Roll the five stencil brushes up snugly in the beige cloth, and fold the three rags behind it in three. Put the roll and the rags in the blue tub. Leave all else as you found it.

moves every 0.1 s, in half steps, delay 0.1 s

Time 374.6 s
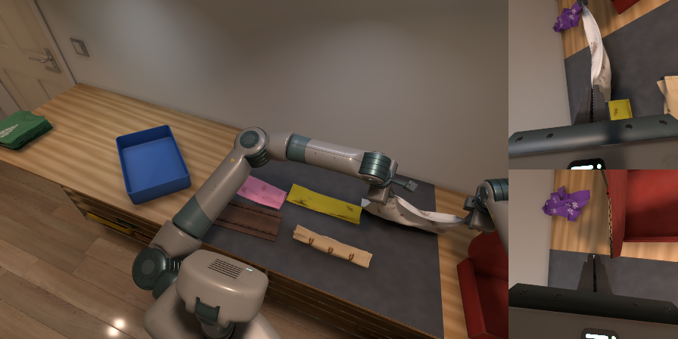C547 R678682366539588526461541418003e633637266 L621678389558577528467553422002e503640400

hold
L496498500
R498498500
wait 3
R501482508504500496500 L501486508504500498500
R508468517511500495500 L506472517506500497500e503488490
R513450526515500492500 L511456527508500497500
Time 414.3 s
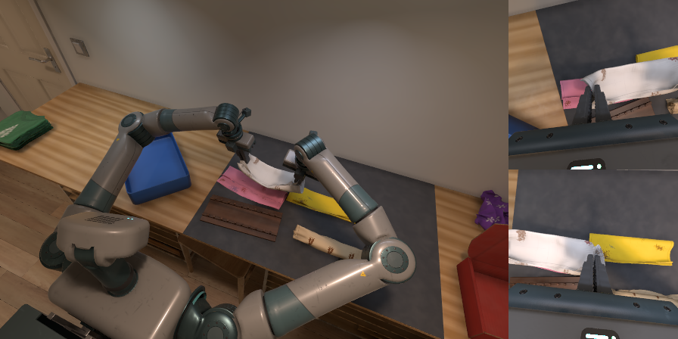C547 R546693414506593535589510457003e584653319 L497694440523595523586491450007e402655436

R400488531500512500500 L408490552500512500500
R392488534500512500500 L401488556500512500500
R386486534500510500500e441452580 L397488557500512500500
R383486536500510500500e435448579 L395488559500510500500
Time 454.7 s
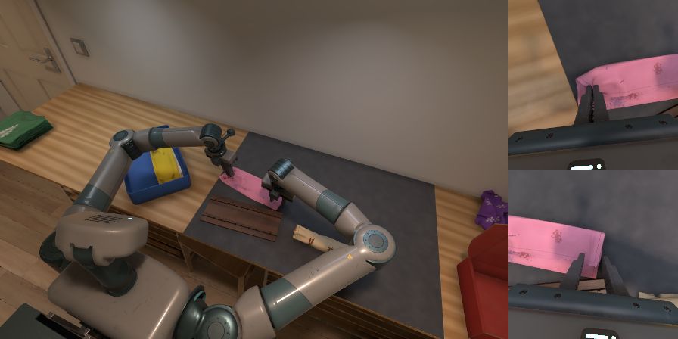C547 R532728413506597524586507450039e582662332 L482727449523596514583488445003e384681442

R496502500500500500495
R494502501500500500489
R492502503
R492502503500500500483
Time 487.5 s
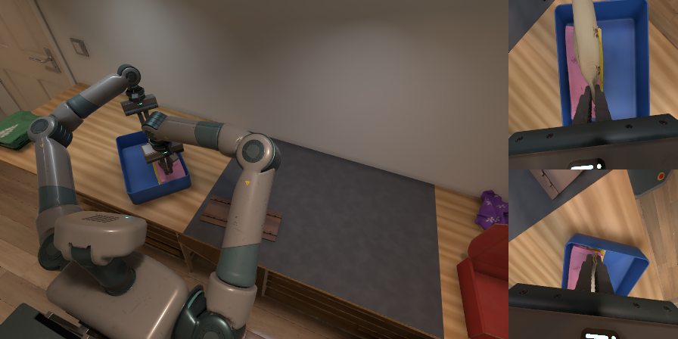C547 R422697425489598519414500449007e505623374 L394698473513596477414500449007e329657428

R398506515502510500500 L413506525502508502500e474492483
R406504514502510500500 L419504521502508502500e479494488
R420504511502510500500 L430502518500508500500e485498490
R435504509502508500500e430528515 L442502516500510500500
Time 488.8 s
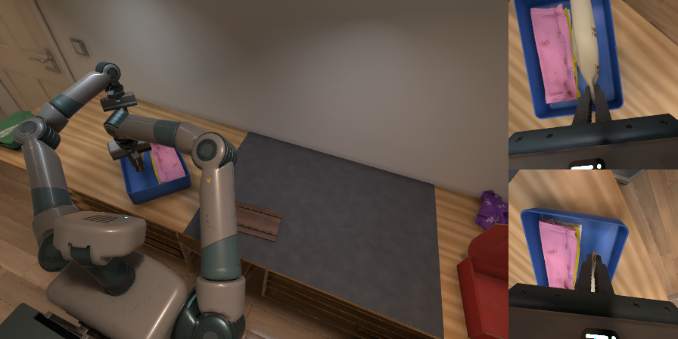C547 R395700430491597521410501456007e479628379 L371700480511597476410500457007e323656424

hold
hold
hold
hold
R502516496 L500516496
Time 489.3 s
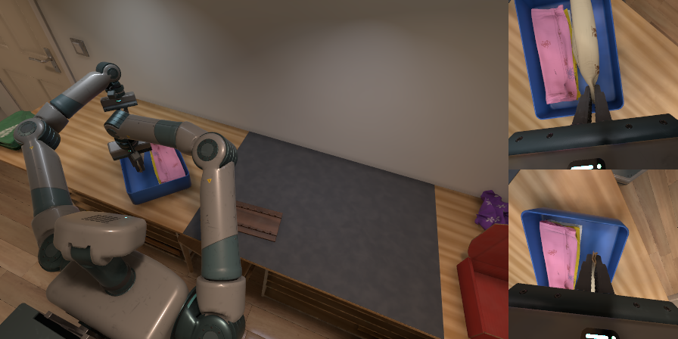C547 R396700430491597521410501456007e479628379 L372700479511597476410500457007e322656424

R502536496 L498536496
R501558494 L499558494
R499572494 L497572494
R497576494 L497576494
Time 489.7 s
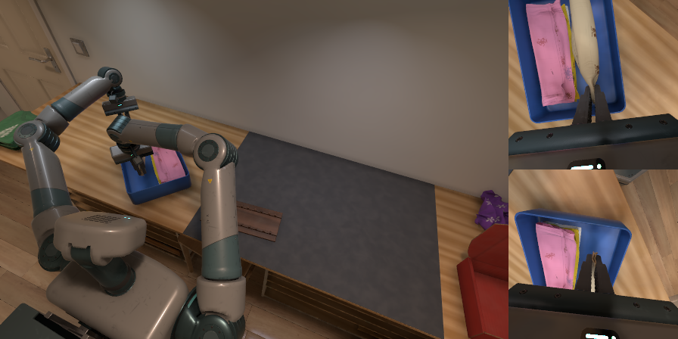C547 R396706430491597521410501456007e479629380 L372706479511597476410500457007e321659424

R497576494 L497574494
R499562494 L496560496
R499550494 L498548496e492520499
R499538494 L498538496e496510500
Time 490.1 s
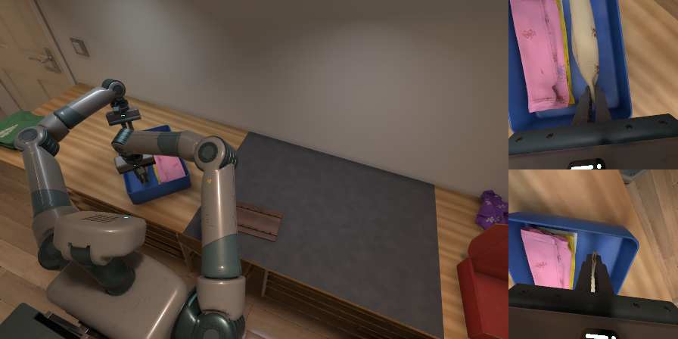C547 R395718429491597521410501456007e479634383 L371718479511596476410500457007e318665424

R501534494 L498534496
R500530496 L498530496
R498528496 L498526496
R498524496 L498522496
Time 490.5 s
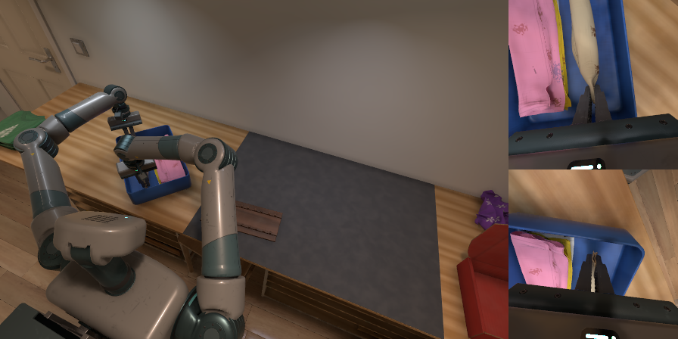C547 R395724429491597521410501456007e478637384 L371724478511597476410500457007e317666423

R500520496 L500518498
L500510498
hold
R500500498
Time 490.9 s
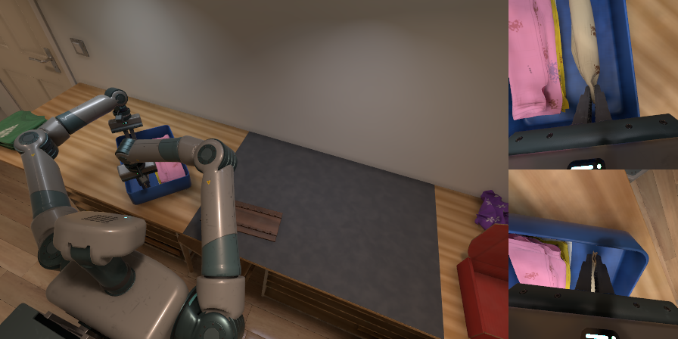C547 R395727429491597521410501456007e478639385 L370727478511596476410500457007e316668423

hold
hold
R500498496500500500505 L500500498500498500505
hold
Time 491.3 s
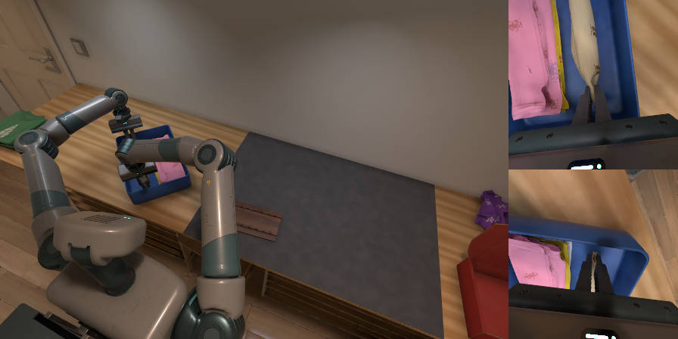C547 R395727429491597521410501456009e478639385 L370727478511596476410500457007e316668423

hold
R500498498
hold
hold
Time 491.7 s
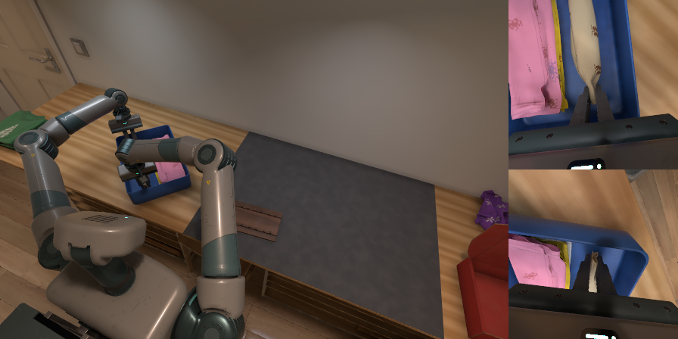C547 R394727429491597521410501456012e478639385 L370727478511596476410500456012e316668423

hold
hold
hold
hold
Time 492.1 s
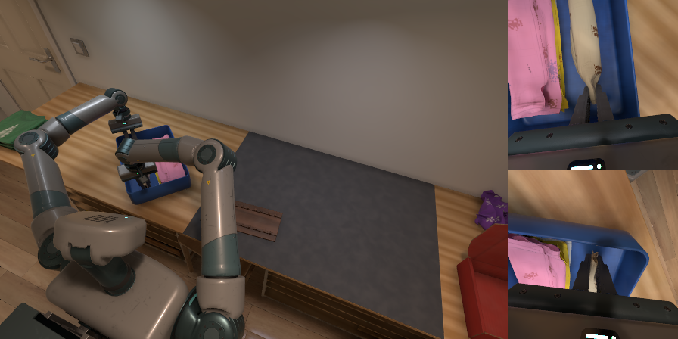C547 R394727429491597521410501456012e478639385 L370727478511596476410500456012e316668423

hold
hold
hold
hold
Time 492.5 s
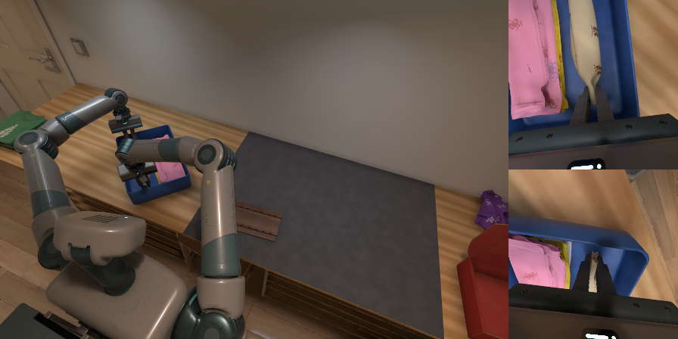C547 R394727429491597521410501456012e478639385 L370727478511596476410500456012e316668423

hold
hold
hold
hold
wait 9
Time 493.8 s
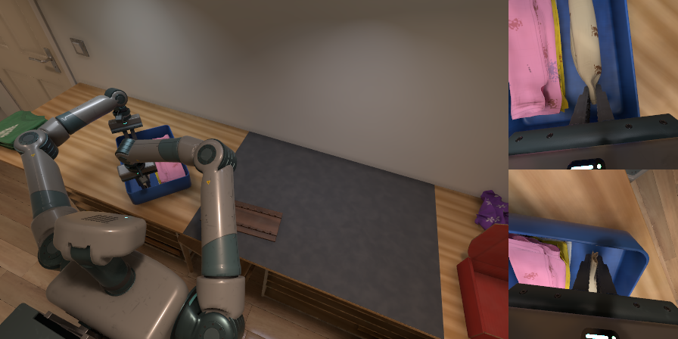C547 R394727429491597521410501456012e478639385 L370727478511596476410500456012e316668423

hold
hold
hold
hold
hold
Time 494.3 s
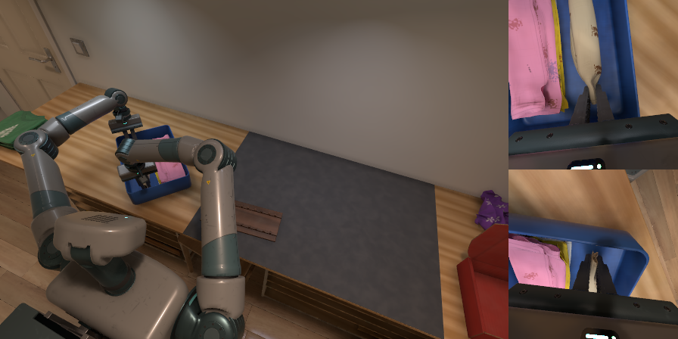C547 R394727429491597521410501456012e478639385 L370727478511596476410500456012e316668423

hold
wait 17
R502498496500500500512 L502498496500500500512
hold
hold
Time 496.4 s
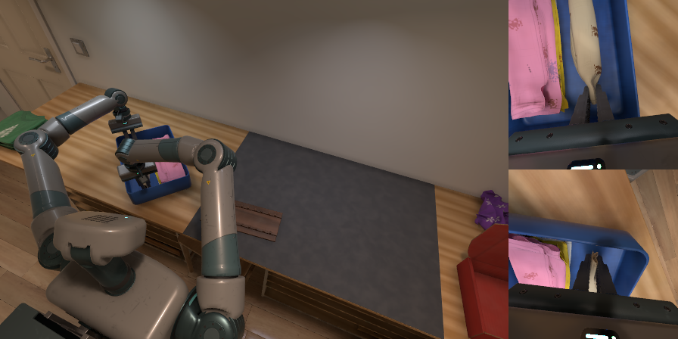C547 R394727429491597521410501456017e478639385 L370727478511596476410500456014e316668423

hold
hold
hold
hold
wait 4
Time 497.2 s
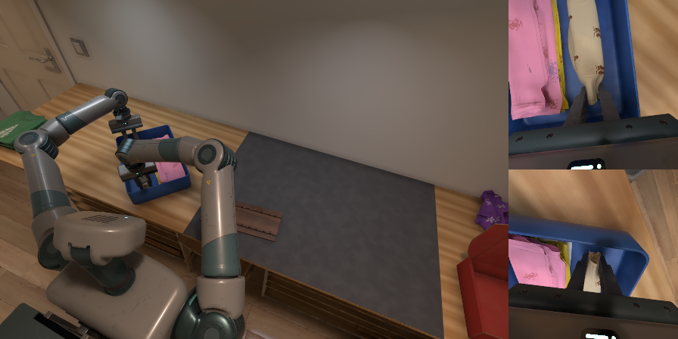C547 R395727429491597521410501456024e478639385 L370727478512596476410500456024e316668423

hold
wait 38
R500498498500500500511 L500498498502500500510
hold
hold
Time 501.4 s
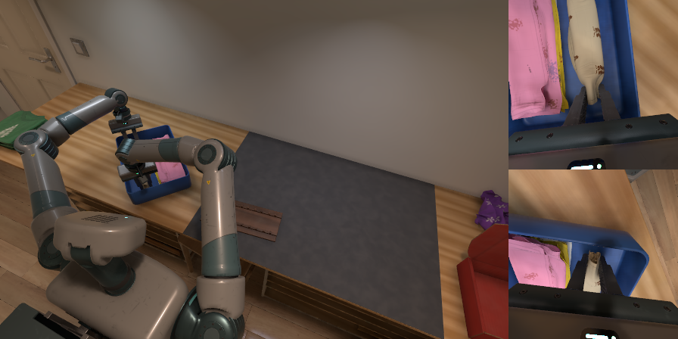C547 R395727429491597521410501456029e478639385 L370727478512596476410500456035e316668423

hold
hold
hold
hold
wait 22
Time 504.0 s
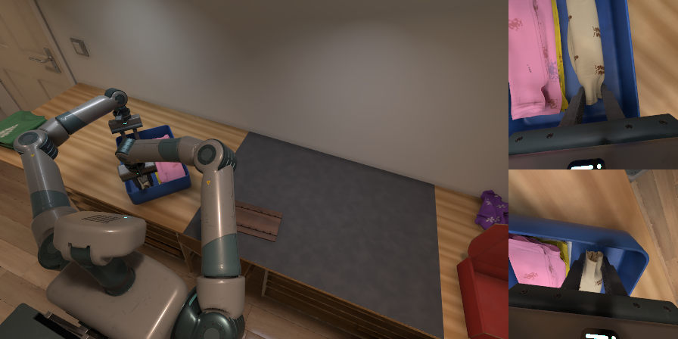C547 R395727429491597520410501456035e478639385 L370727478511597477410500456034e316668423

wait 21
R502498498500500500510 L500496496500500500511
hold
hold
R500498496
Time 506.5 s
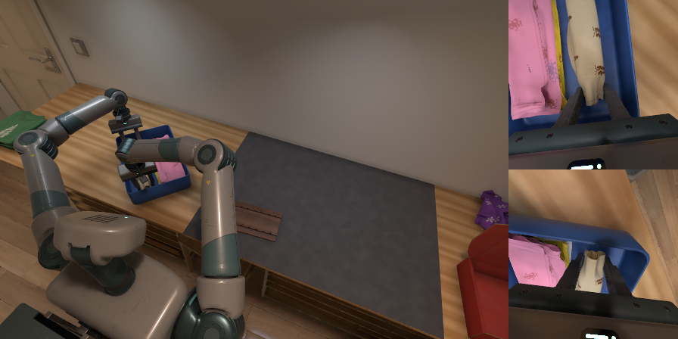C547 R395727429491597520410501456045e478639385 L370727478512597477410500456045e316668423

hold
L502498498
hold
hold
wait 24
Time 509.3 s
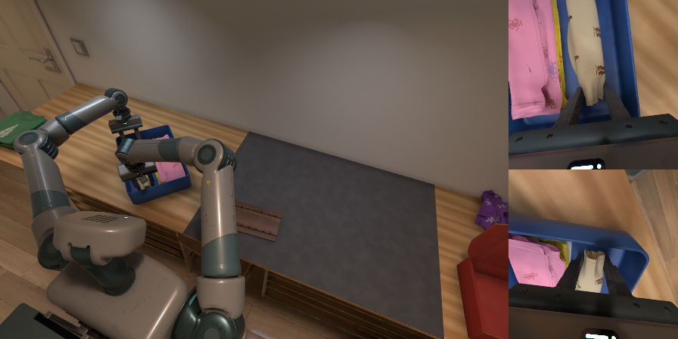C547 R395727429491597520410501456045e478639385 L370727478512597477410500456045e316668423

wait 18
R502496498500500502511 L500498496500500500510
hold
hold
hold
